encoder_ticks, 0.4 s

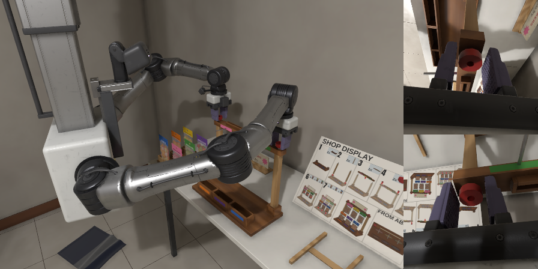R joints 106 25 -90 63 -80 103 -161, 644 -192 329, 0 0 -100, -34 94 0, 35. L joints 124 26 -113 88 121 -85 159, 546 124 330, 0 0 -100, 97 26 0, 35. Torso joints 188. Camera 120 -941 801, 27 86 -44, 94 -32 -4
3257,2336,1023,2762,1140,3216,216,35,3463,2347,760,3054,3421,1081,3861,35,188

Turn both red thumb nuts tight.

3257,2336,1023,2762,1140,3216,216,14,3463,2347,760,3054,3421,1081,3862,15,188
